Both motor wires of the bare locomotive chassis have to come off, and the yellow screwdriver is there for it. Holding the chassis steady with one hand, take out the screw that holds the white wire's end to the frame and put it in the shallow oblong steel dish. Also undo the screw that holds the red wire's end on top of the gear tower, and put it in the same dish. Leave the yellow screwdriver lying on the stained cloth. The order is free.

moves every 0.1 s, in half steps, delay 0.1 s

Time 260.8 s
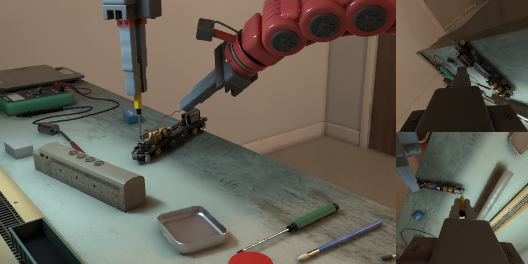C519 R477548427500600500463500407010e507459461 L493563458438562548501561421000e585520420

R502500501500382500500
R502500501500388500500
R502500501500420500500
hold
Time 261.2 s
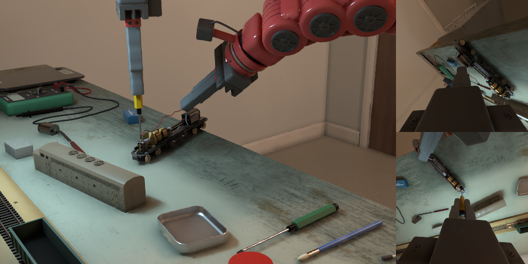C519 R477548427500600500527500404010e507459461 L493563458438562548501561421000e585520420

hold
R502500501500494500500
hold
hold
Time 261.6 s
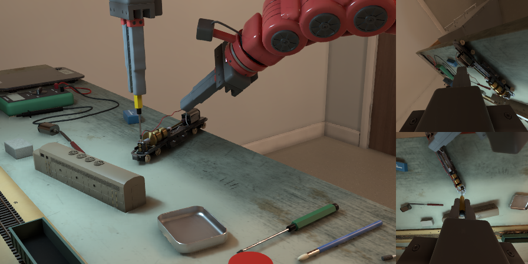C519 R477548427500600500545500411010e507459461 L493563458438562548501561421000e585520420

hold
R503494500
R503490500
R502488501
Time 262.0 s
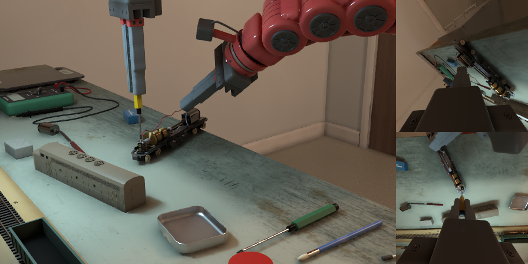C519 R477548427500600500546500411010e507459461 L493563458438562548501561421000e585520420

hold
R503494502
hold
hold
hold
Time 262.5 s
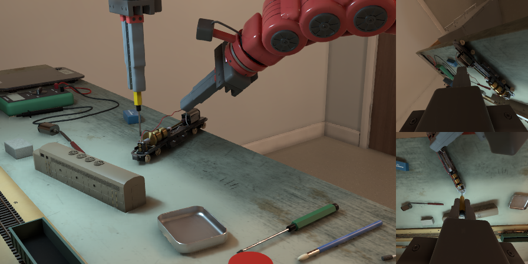C519 R477547427500600500546500411010e507458461 L493563458438562548501561421000e585520420

R503498500500502500500
R503498500500506500500
R503498500500514500500
R503498502499526502500
R503498502499538502500
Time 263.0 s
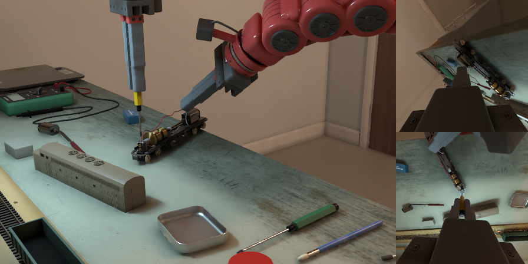C519 R477547427500600500542500409010e507458461 L493563458438562548501561421000e585520420

R502498501500550500500
R501496498500562500500
R501496498500572500500
R503496500500580500500
